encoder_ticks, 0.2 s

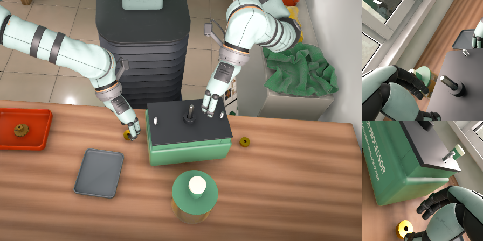R joints 91 54 -93 112 -146 55 -129, 506 -68 49, 0 0 -100, 85 53 0, 34, tips 13 16 105, 18 63 105, 3 63 105. L joints 60 40 -22 110 92 -116 61, 538 133 189, 1 1 -100, -87 50 -1, 34, tips 13 -16 105, 18 -62 105, 4 -62 106. Torso joints 218. Base. Camera 958 -41 791, -53 13 -84, 12 99 8
3081,2658,991,3322,390,2676,580,34,13,16,105,18,63,105,3,63,105,2727,2508,1802,3297,3091,728,2747,34,13,-16,105,18,-62,105,4,-62,106,218,0,0,2048

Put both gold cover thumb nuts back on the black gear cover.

3070,2652,989,3319,373,2674,589,34,13,16,105,18,63,105,3,62,105,2651,2535,1855,3295,3074,767,2661,34,13,-16,105,18,-61,105,4,-62,105,218,0,0,2048
